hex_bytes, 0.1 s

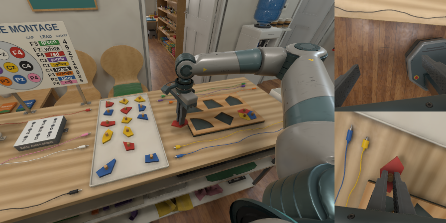R 61 465 473, -1 100 0, -46 0 89, 12. L -522 327 12, 0 100 0, 88 0 48, 128. Base. Head -29 41. Camera 555, 0 66 75, 100 0 0

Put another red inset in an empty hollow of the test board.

6CE8247F47FF804785F28800800800800800800000800800800800800
